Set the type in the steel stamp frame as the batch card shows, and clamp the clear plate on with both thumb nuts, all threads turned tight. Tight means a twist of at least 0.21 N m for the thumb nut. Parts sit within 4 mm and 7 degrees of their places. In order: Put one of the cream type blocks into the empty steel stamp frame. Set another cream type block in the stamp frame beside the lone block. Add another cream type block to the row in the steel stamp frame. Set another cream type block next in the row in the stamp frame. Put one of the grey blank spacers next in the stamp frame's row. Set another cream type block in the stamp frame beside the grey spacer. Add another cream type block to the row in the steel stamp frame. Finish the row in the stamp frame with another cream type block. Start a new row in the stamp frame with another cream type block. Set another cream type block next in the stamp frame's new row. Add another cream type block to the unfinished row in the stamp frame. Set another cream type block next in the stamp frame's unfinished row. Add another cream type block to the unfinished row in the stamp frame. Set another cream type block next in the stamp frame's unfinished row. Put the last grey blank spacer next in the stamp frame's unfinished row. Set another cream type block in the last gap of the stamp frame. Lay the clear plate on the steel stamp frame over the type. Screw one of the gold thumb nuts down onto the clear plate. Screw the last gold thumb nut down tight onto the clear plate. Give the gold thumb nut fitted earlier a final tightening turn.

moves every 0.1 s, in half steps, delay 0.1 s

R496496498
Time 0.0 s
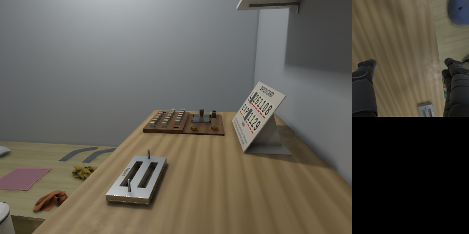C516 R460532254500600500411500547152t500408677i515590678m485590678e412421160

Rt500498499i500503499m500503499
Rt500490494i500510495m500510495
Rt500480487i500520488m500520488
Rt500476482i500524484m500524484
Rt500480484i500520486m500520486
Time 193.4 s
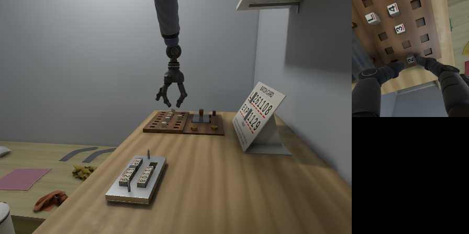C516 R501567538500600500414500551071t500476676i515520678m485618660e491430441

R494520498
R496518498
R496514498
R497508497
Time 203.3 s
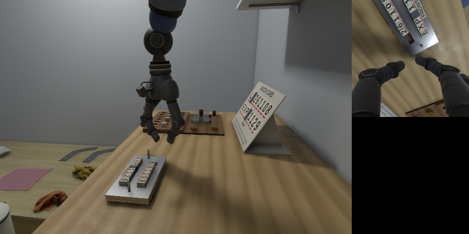C516 R498562409503600499431503572071t500476677i515520678m485618660e499433310

R542496599501528498500e540492603
R543496597501528498500
R543496595503528499500
R543496595502528501500
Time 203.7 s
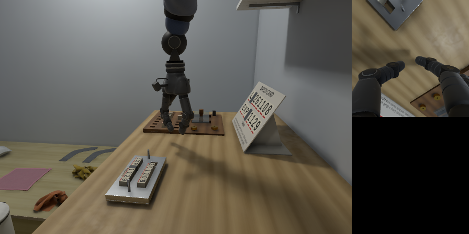C516 R508562430503600499447503585071t500476677i515520678m485618660e507431333

R544496598502528501500
R544496598501528498500
R543496595501528498500
R541496595503528499500
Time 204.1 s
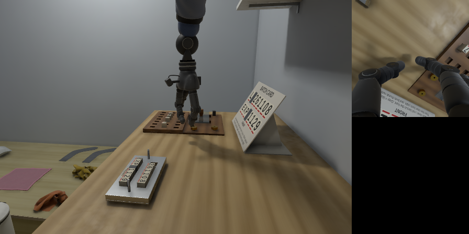C516 R518562451502600498466502594071t500476677i515520678m485618660e511428355

R543496595503526499500
R545496596503526499500
R543496595501528498500e496484615
R543496597501528498500e490484619
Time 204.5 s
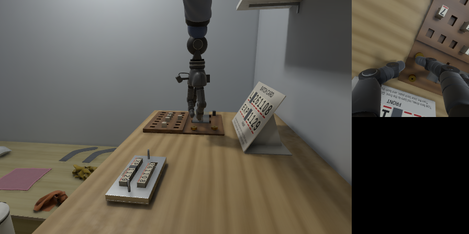C516 R528562472501600499486502599071t500476677i515520678m485618660e511426377

R544492600501528498500e486494620
R544496593503528499500e483508610
R544496593503528499500e478510612
R542496593503528499500
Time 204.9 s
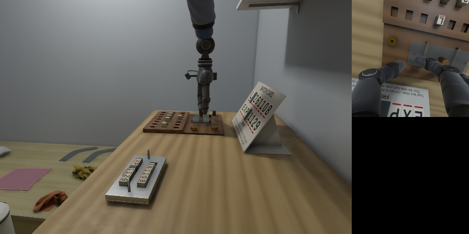C516 R538562493500600499507501600071t500476677i515520678m485618660e508425400

R543496597501528498500
R543494595501528498500
R541496595501526498500
R541498590501526498500
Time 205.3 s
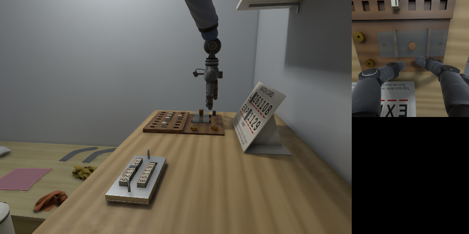C516 R548562513500600499527501596071t500476677i515520678m485618660e499430425

R535502579501522498500
R529510561501518498500e413560629
R519516542502512496500e421560604
R509520525e437562576
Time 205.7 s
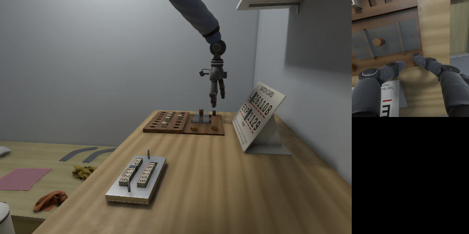C516 R555564528499600499540501592071t500476677i515520678m485618660e485439449

R500522504
R498510495501500498500
hold
hold
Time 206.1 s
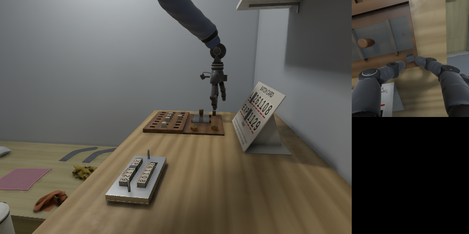C516 R555568530500600499540501592071t500476677i515520678m485618660e481444453

R494496493
R493498495
R493502497
R493506497
